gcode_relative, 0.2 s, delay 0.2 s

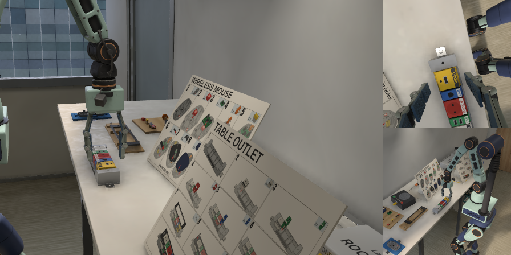R 348 6 77, 1 0 -100, -100 2 -1, 74. Base. Camera 142 -1212 502, 34 90 -27, 94 -34 3

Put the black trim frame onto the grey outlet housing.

G91 G1 X19.4 Y46.5 Z2.3 A0.0 B0.1 C0.2 S84.1
